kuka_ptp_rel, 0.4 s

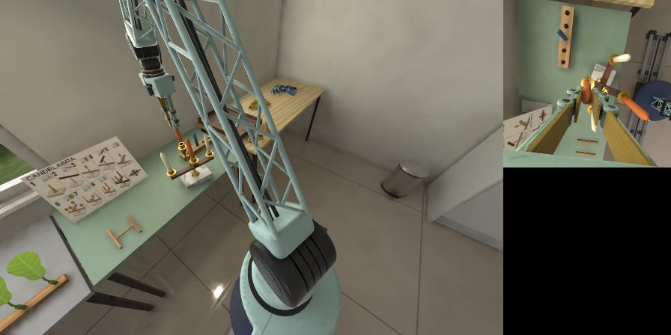R joints 16 36 90 -1 53 75, 828 -230 1121, 1 -2 -100, -100 0 -1, 20. Torso joints 172. Base. Camera 28 146 1602, 42 -55 -72, -80 -60 0

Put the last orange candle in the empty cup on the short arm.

PTP_REL {A1 -0.18, A2 0.13, A3 0.73, A4 -0.02, A5 -0.87, A6 0.19}
GRIP(0.8)
